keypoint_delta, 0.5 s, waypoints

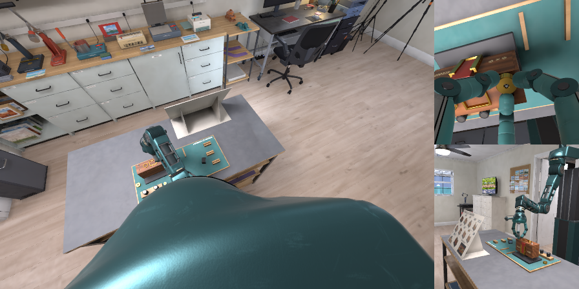R -313 717 344, 0 100 -1, 94 0 -33, 20, tips 0 -18 153, 15 8 151, -17 10 152. Base. Camera 858, 0 87 50, 100 0 0

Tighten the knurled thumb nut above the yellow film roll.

R500503499489500500509500502t500495499i505503501m498502500
